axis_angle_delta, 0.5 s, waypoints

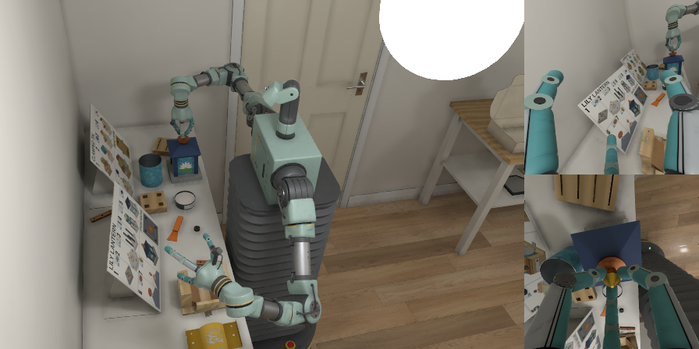R 323 -459 228, -3 0 -100, -78 63 2, 19, tips 0 -17 145, 15 8 145, -15 9 146. L 421 342 368, 49 -87 -7, -84 -50 22, 142, tips 0 82 147, 71 -41 147, -71 -41 147. Base. Camera 534 1266 1491, -25 -72 -65, -96 26 9

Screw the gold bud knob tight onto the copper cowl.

right position: 0.0 0.0 -0.1; rotation: 0.00 0.01 -1.00 8.2; gripper: 0.4; thumb: 0.0 2.1 -1.2; index: -2.7 -1.4 -1.8; middle: 2.6 -1.7 -1.8
left position: 0.0 0.0 0.0
base: 0.0 0.0 0.0
